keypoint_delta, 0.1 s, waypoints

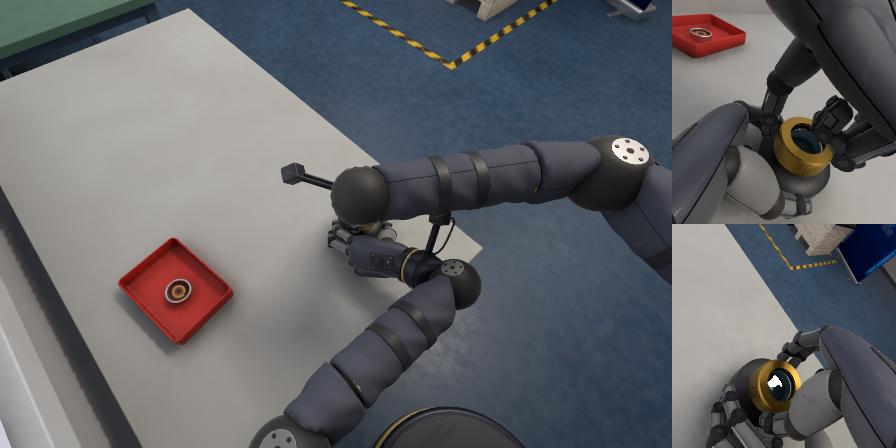R 63 545 351, 0 100 0, 36 0 93, 59, tips 15 10 125, 24 84 126, 6 83 126, -11 43 56, -22 42 51. L 64 586 342, -8 59 80, 99 0 10, 78, tips 15 -1 125, 24 -95 125, 6 -94 125, -10 -43 56, -22 -42 51. Camera 1458, 2 86 51, 100 -3 0

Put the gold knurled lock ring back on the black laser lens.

R500501501497500491503500507t500496500i500504500m500504500r500499503l501499503 L499499501486503497515502500t502454493i498526499m499522497r499500500l501501501
